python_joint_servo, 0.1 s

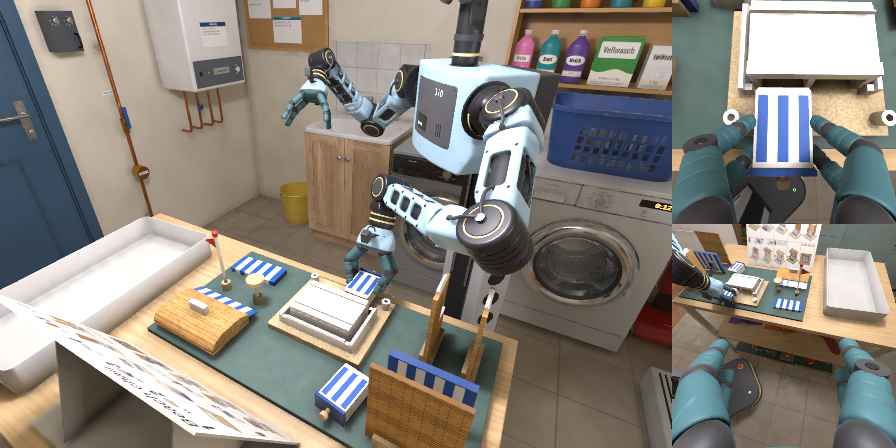R joints 6 49 25 129 -83 96 -116, 401 -251 324, 35 66 -67, 88 -47 0, 112, tips 19 -66 131, 19 66 131, -19 66 131, -19 -66 131. L joints 49 53 -89 134 -152 102 39, 344 217 60, 32 34 -88, 73 -68 1, 52, tips 19 33 131, 19 -35 131, -19 -35 131, -19 33 131. Torso joints 785. Base. Camera 555 846 600, -19 -84 -50, -98 22 0
right.servo_j([0.106, 0.855, 0.444, 2.249, -1.440, 1.677, -2.027])
right.gripper.move(0.112)
right.move_thumb(0.019, -0.066, 0.131)
right.move_index(0.019, 0.066, 0.131)
right.move_middle(-0.019, 0.066, 0.131)
right.move_ring(-0.019, -0.066, 0.131)
left.servo_j([0.852, 0.929, -1.548, 2.344, -2.648, 1.786, 0.673])
left.gripper.move(0.052)
left.move_thumb(0.019, 0.033, 0.131)
left.move_index(0.019, -0.035, 0.131)
left.move_middle(-0.019, -0.035, 0.131)
left.move_ring(-0.019, 0.033, 0.131)
torso.move(0.785)
base.move(0.000, 0.000, 0.000)

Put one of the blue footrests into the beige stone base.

left.servo_j([0.855, 0.950, -1.548, 2.313, -2.650, 1.749, 0.645])
left.gripper.move(0.037)
left.move_thumb(0.019, 0.019, 0.128)
left.move_index(0.019, -0.011, 0.125)
left.move_middle(-0.019, -0.012, 0.126)
left.move_ring(-0.019, 0.012, 0.126)
